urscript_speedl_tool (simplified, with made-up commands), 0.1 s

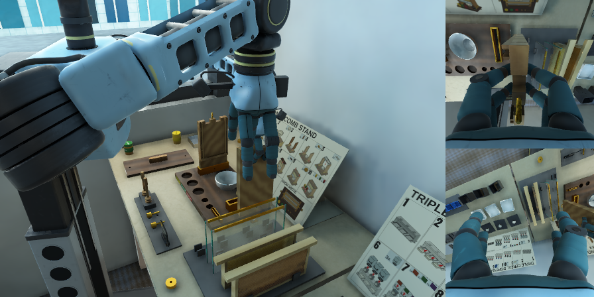R 45 251 456, 0 100 0, -15 0 99, 112, tips 19 -66 131, 19 66 131, -19 66 131, -19 -66 131. L 99 453 784, 1 100 -4, 45 -4 -89, 10, tips 19 12 130, 19 -14 131, -19 -14 130, -19 12 130. Base. Camera 717, 0 48 88, 100 0 0

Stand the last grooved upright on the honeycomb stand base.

right: speedl(in_tool([0.000, 0.004, -0.001, 0.00, 0.00, 0.00]), a=5)
right: rq_move(0)
right: set_thumb([0.000, 0.000, 0.000])
right: set_index([0.000, 0.000, 0.000])
right: set_middle([0.000, 0.000, 0.000])
right: set_ring([0.000, 0.000, 0.000])
left: speedl(in_tool([0.034, -0.237, -0.076, -0.27, -0.10, 0.05]), a=5)
left: rq_move(255)
left: set_thumb([0.000, 0.000, 0.000])
left: set_index([0.000, 0.000, 0.000])
left: set_middle([0.000, 0.000, 0.000])
left: set_ring([0.000, 0.000, 0.000])
set_base([0.000, 0.000, 0.00])
